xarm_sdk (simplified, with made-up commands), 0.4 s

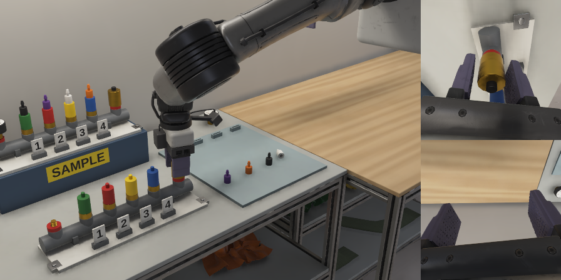R 380 -202 1057, 0 0 -100, 0 100 0, 94. L 350 419 846, 0 0 -100, -88 47 0, 41. Base. Camera -408 1152 1428, 60 -67 -44, -75 -66 -1
right.set_servo_cartesian([379.9, -202.1, 1057.1, -179.9, 0.0, -179.9])
right.set_gripper_position(850)
left.set_servo_cartesian([350.1, 418.8, 846.4, -179.7, 0.1, -118.1])
left.set_gripper_position(374)
base.move(0.0, 0.0, 0.0)

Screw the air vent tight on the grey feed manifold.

right.set_servo_cartesian([379.9, -202.3, 1057.3, -179.9, 0.0, -179.9])
left.set_servo_cartesian([349.3, 418.5, 846.6, -179.8, 0.1, -104.3])
base.move(0.0, -0.1, 0.0)
